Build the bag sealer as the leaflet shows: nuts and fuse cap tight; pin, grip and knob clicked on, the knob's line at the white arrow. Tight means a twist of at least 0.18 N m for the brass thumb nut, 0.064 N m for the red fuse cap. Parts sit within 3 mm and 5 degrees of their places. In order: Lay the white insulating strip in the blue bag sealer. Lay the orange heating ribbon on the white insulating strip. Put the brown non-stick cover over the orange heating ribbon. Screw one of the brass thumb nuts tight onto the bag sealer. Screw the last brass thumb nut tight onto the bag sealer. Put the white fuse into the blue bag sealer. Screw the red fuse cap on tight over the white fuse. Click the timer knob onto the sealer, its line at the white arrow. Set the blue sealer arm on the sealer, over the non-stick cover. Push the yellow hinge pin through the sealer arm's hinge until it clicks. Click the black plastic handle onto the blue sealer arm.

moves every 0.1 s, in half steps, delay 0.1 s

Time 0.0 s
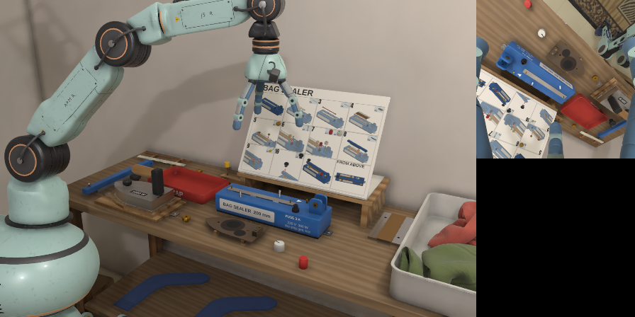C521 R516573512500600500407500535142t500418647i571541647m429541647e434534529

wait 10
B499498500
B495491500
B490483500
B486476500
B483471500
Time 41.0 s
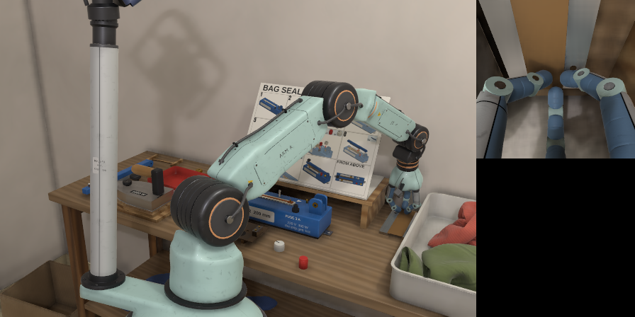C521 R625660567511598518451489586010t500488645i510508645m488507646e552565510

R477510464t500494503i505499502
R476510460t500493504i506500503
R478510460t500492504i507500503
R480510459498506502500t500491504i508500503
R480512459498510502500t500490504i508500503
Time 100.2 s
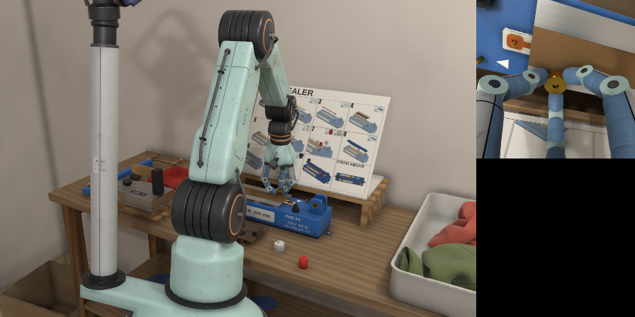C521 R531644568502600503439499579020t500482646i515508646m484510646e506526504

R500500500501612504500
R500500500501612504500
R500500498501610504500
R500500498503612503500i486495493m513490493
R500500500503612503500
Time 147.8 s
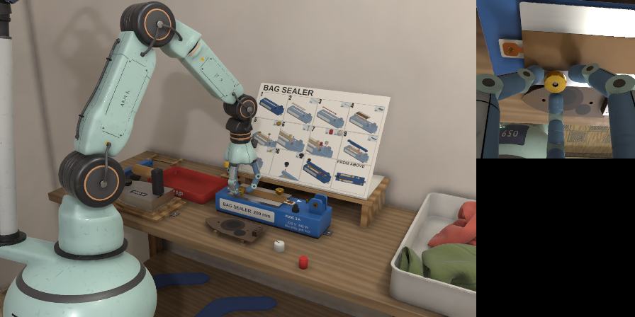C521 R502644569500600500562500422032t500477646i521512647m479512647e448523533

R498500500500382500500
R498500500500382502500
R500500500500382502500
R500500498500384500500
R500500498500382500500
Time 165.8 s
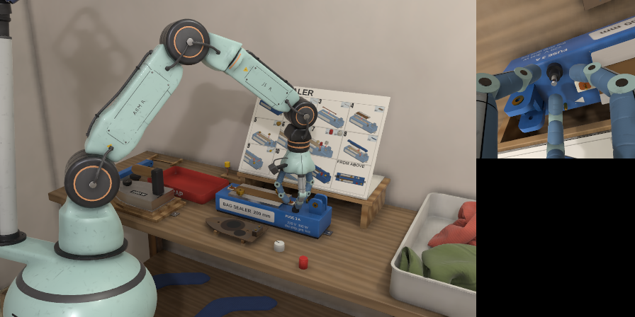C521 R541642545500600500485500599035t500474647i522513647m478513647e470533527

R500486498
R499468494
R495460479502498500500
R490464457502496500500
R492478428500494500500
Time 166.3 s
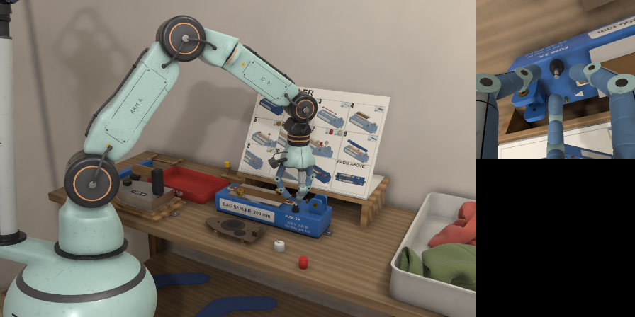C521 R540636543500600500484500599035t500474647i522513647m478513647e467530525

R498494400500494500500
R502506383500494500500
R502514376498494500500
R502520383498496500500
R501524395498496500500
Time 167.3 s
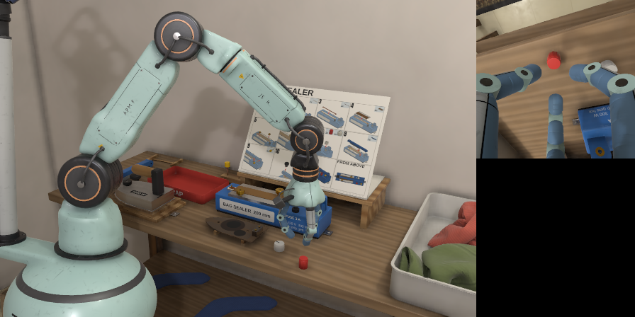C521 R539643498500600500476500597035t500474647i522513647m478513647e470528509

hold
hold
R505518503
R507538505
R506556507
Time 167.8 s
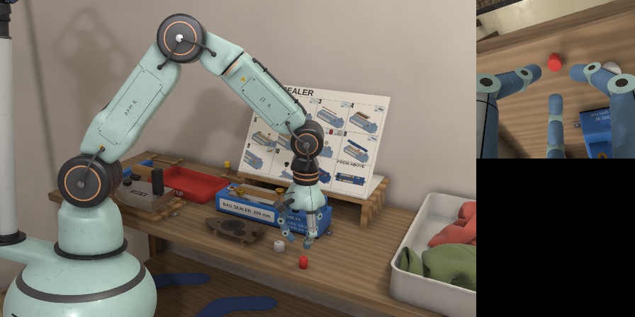C521 R540646498500600500477500597035t500474647i522513647m478513647e472529509

R505562505
R503550503
R500534500
R498516500
R500504500
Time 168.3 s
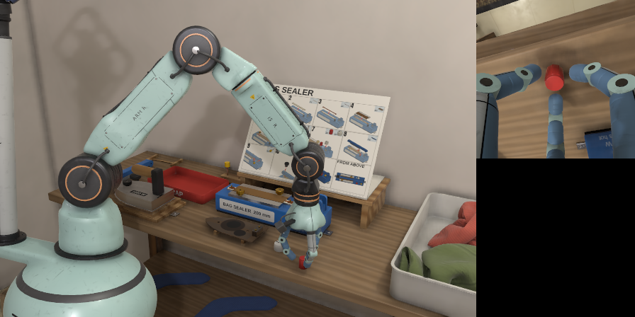C521 R540659499500600500477500597035t500474647i522513647m478513647e479535509

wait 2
Rt500506500i495497500m505497500
hold
Rt500506500
Rt500506500i495497500m505497500
Rt500506500i495497500m505497500
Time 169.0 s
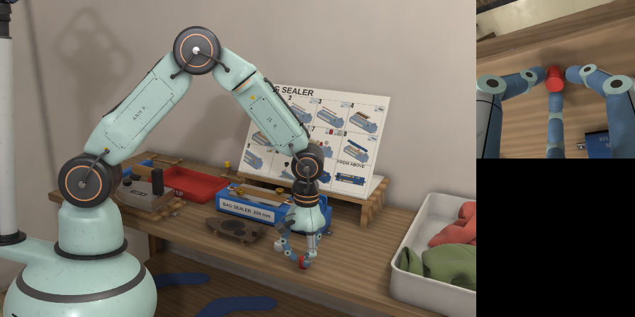C521 R540659499500600500477500597025t500480647i518510647m482510647e479535509

Rt500506500i495497500m505497500
Rt500502499i498499499m502498499
Rt500506497i493496496m508495496
Rt500510495i488493493m513493493
Rt500512494i486491492m515491491
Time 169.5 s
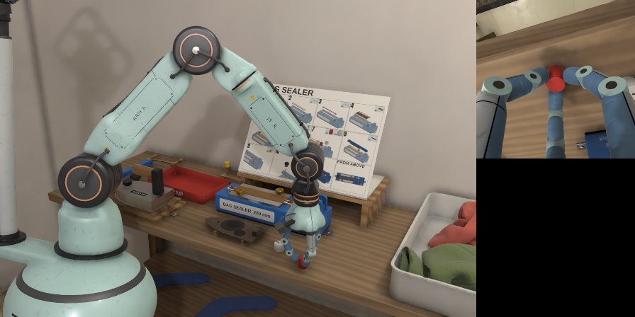C521 R540659499500600500477500597019t500483647i515509647m484509647e479535509

hold
Rm514492492
hold
hold
R500484502500498500500
R501466506500494500500
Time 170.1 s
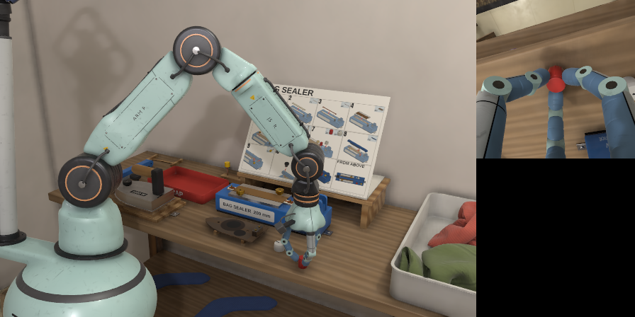C521 R540659499500600500477500597017t500484647i514509646m485509647e479535509

R499446523500480500500
R499434548500462500500
R499430578500438500500
R499432603500418502500
R500438617500406502500
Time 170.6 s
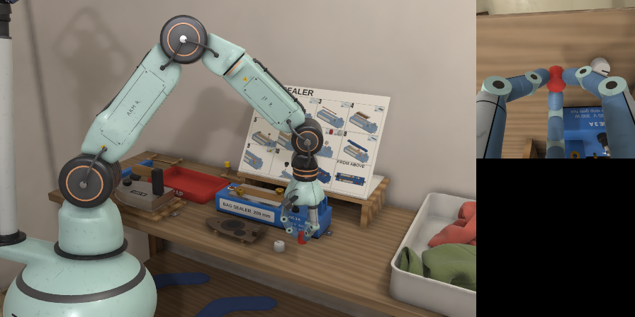C521 R541644509501600500449500586017t500484647i514508646m485509647e471529513

R501444619500404500500
R501452611502410500500
R499464595502422502500
R499486566500444502500
R501504539500468500500
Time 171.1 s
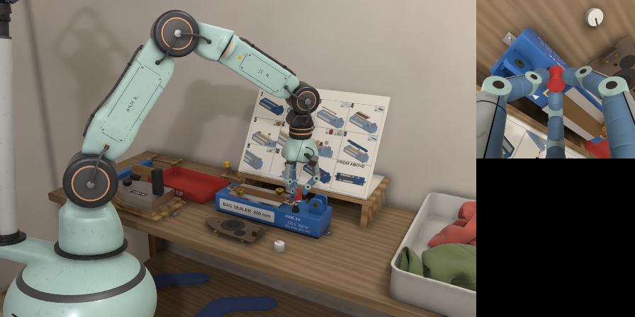C521 R541630539500600500402500519017t500484647i514508646m485509647e465528523

R500508516502486500500
hold
R500500500
hold
R500504500
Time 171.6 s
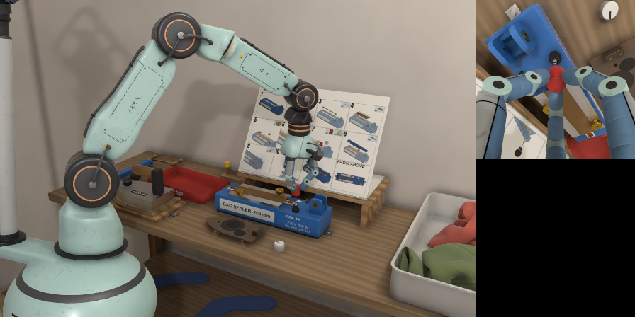C521 R541630544500600500400500504017t500484647i514508646m485509647e465529525

R502518500
R504532499502500500500
R502532500
R500526498
R500514500
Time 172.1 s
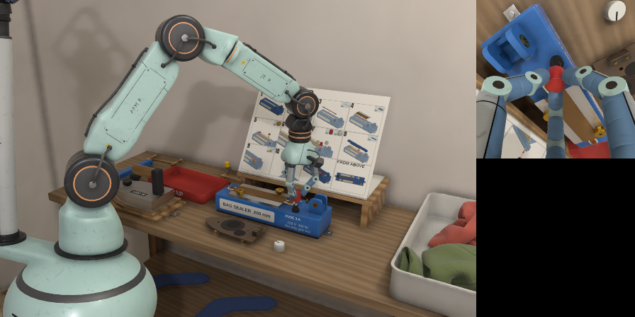C521 R541636544500600501400500504017t500484647i514508646m485509647e468531526

hold
hold
hold
R498502500
R498506500
R500508500
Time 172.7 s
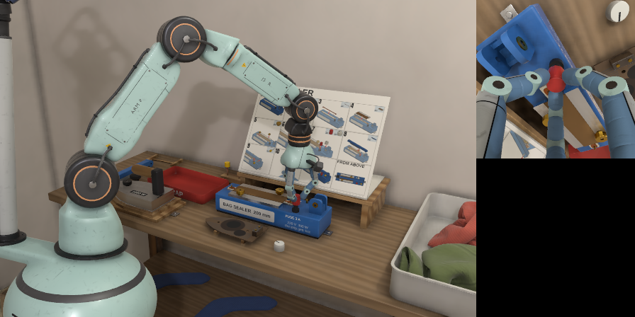C521 R541638544500600501400500504017t500484647i514508646m485509647e468531526

R500510500
R500510500
R500510500
R500506500
hold
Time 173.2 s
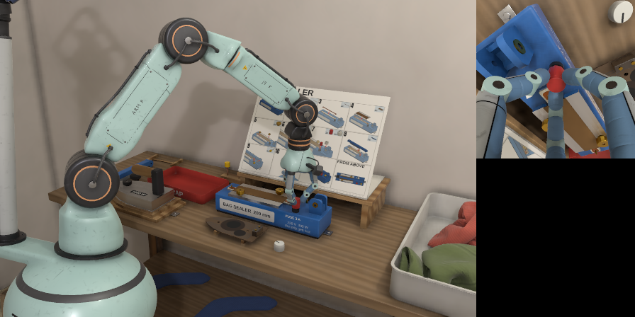C521 R541640544500600501400500504017t500484647i514509646m485509647e469532526

R500500500
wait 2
R500500500500510500500
R500500500500528500500
R498500500499562496500
R498500500500594490500
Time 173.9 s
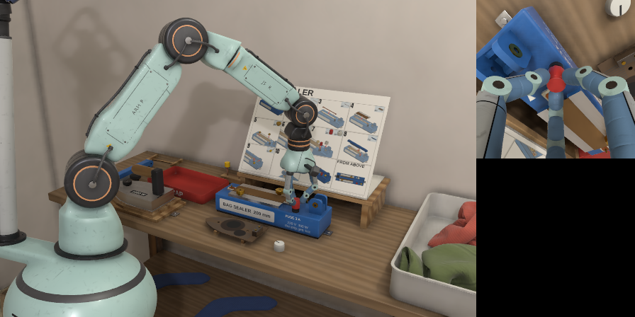C521 R541640544501600501402500520017t500484647i515508646m485509647e469532526

R498500498501610487500
R496500499503612487500
R496500501505614487500
R498500500509612488500
R498500500512612491500
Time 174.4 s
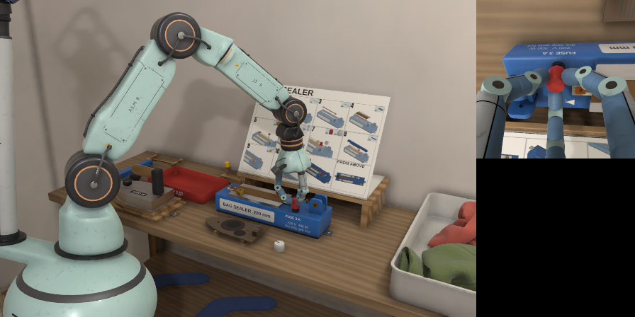C521 R540641544512599497467506594017t500484647i514508646m485508647e465529527

R498500500513612495500
R498500500514612497500
R498500500514612497500
R500500500515612494500
R500500500515612494500
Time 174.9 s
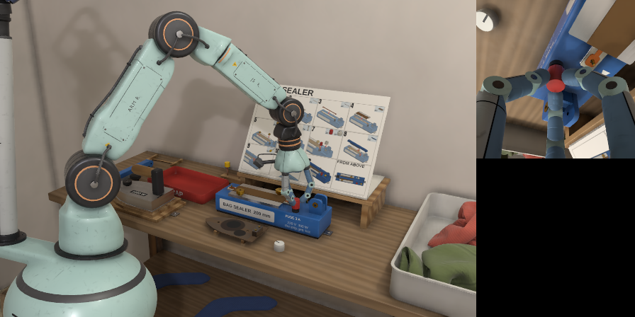C521 R540641544513599497565494575017t500484646i514508646m485509647e464529527

R500500500516612496500
R500502502516610496500
R500500502516610496500
R500500502516612496500
R500500502516612496500
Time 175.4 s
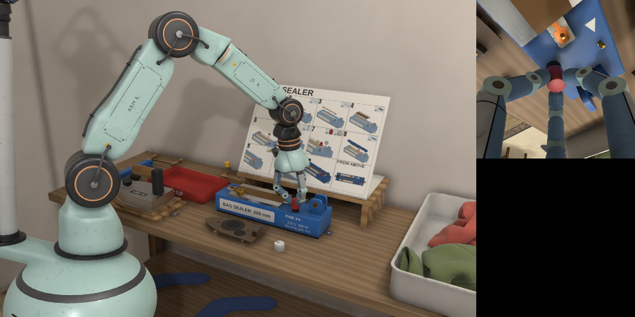C521 R540641545513599497597486479017t500485646i514509647m485509647e464529527

R500500502516612496500
R502500500515612494500
R502500500515612494500
R500500500516610496500
R502500500516612496500
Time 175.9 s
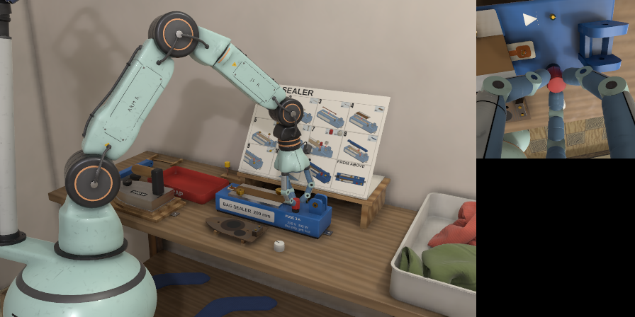C521 R540641545514599497529493404017t500485646i515509647m486509646e464529527

R502500500514612497500
R502500500516612496500
R502500500516612496500
R502500500513608495500i485493492
R502500500511584495500
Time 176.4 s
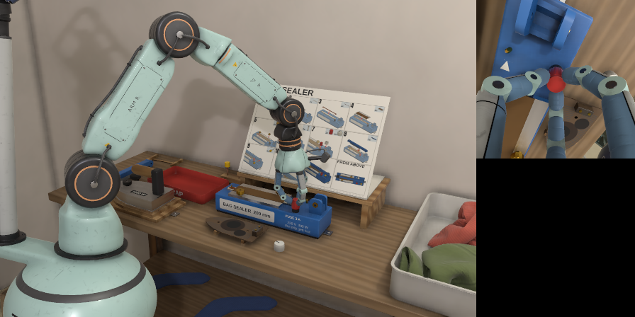C521 R541641544513599497431507428017t500484647i515508647m486509646e464529527

R502500498510558498500
R501500496508532500500
hold
hold
hold
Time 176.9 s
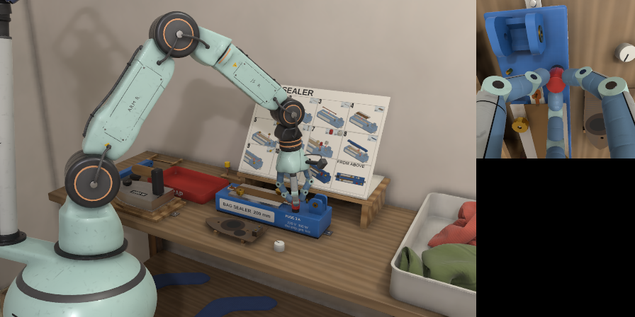C521 R541641544513599499409512459017t500484647i514509646m485508646e464529527

R500500500498498500500t500505498i493496497m507496497
R500500500496494501500t500501500i499500500m501500500
R500498502496486499500t500498500i502501500m498501500
R500496502494472499500t500496500i504502500m497502500
R500494502490438502500t500494499i505502499m496503499
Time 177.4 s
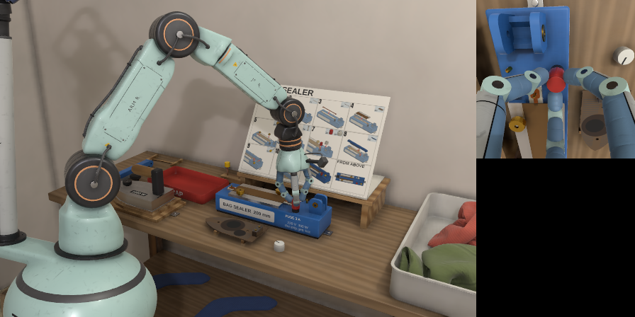C521 R541640544513599497413510452021t500482647i515510647m483509646e464529527

R500494502486406503500m496503500
R498496500486392503500i503501500m498501501
R498498500486386503500t500499500
R500500500484386504500
R500500500484388504500
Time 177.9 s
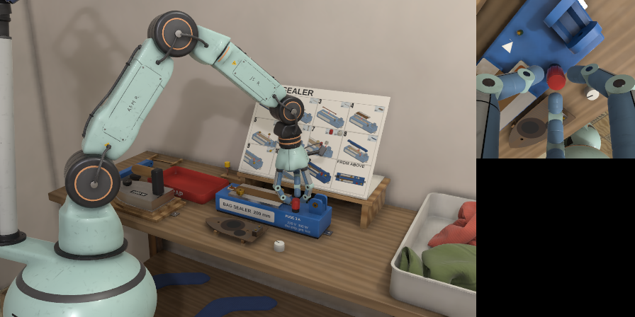C521 R541639545514599497485499401030t500477646i520512646m479511647e463528527

R498500500484388504500
R498500498484388504500
R498500498484386504500
R500500500485388506500
R500500500485390506500
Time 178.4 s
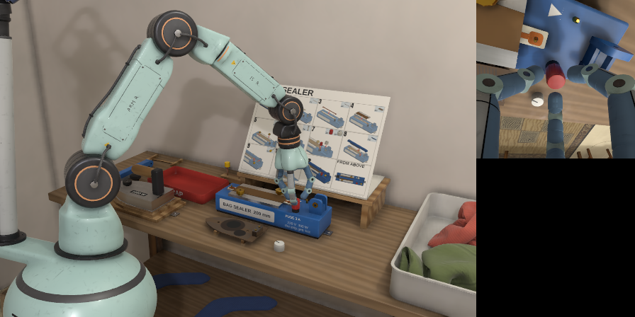C521 R540639545514599496579487440030t500477646i520512646m480511647e463528527

R500500500486386503500
R500500498486388503500
R500500498484388504500
R500500500484388504500
R500500500484386504500
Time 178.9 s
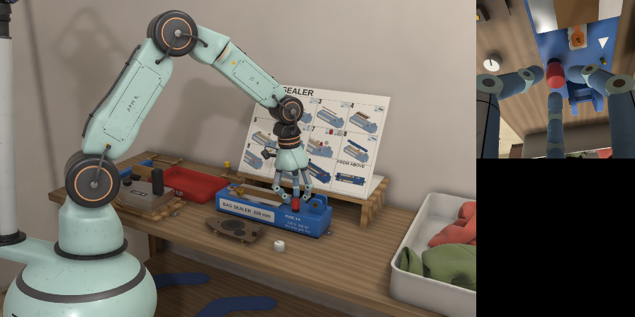C521 R540639544514599497590489541030t500477646i520512646m480511647e463528527

R500500498484386504500
R502500498484388504500
R502500500484388504500
R500500500484390504500
R500500500484388504500
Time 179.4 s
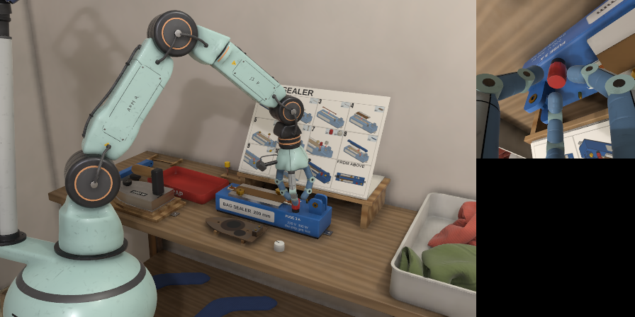C521 R540639544514599497507502600030t500477646i520512646m480511647e463528527

R502500500484388504500
R502500500484388504500
R500500500484390504500
R500500502484388504500
R500502502486390503500
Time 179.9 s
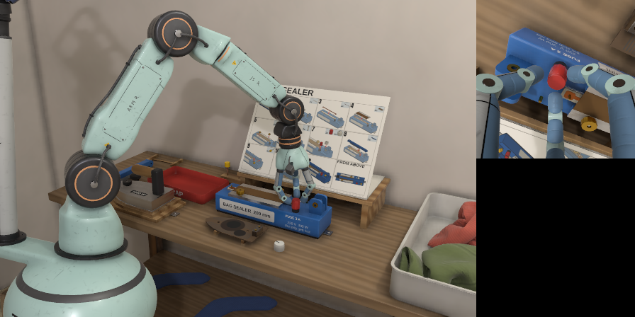C521 R541639544514599496417513554030t500477646i520512646m480511647e463528527

R500506500488408503500
R500510500490430502500
R500508500494460501500
R502502500
hold
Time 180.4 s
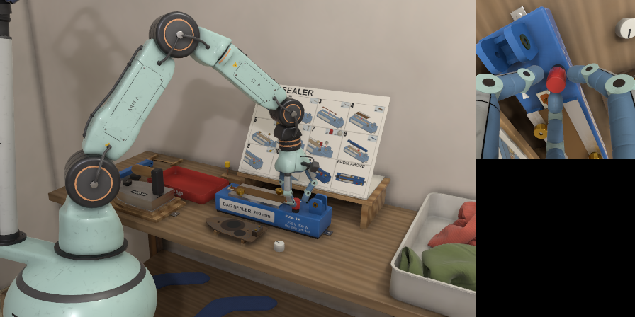C521 R541641544514599497401513491030t500477646i520512646m480511647e464529527

hold
R500500500500502500500t500505500i496498500m506497499
hold
R500500500502504500500i496498500
R500500500502506500500t500505500i496497500m500501500
R500500500500508500500i496497500m500501500
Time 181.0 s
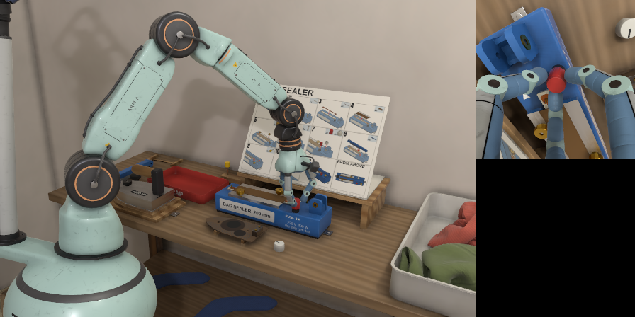C521 R541641544514599497401513493022t500481646i517510646m484509647e464529527

R500500500500512500500t500505500i498499500
R500500500504520499500t500502499i496498498m505497498
R500500500506536499500t500506497i491495495m510494495
R498500500508566498500t500509495i486492492m514491493
R498500500512594497500t500508496i488494494m512492494
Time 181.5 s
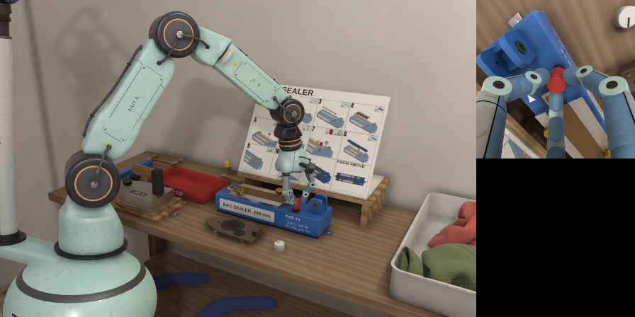C521 R541641544514599497402514512018t500484647i515509647m484510646e464529527

R500500500516606496500t500507496i489496494m509494495
R500500500516610496500t500508496i488495494m510493495
R498500500516610496500t500509495i487494493m512492493
R498500500516608496500i486494493
R500500500516610496500
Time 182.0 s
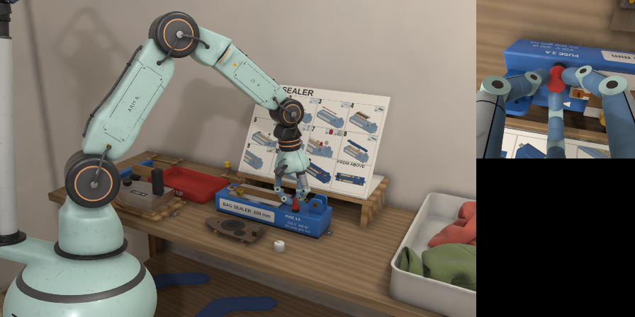C521 R540641544514599497455509589017t500484646i515508646m485509646e464529527

R500500500514610497500
R498500502514608497500t500509496m513491493
R500500502516608496500
R500500500516610496500
R500500500516610496500
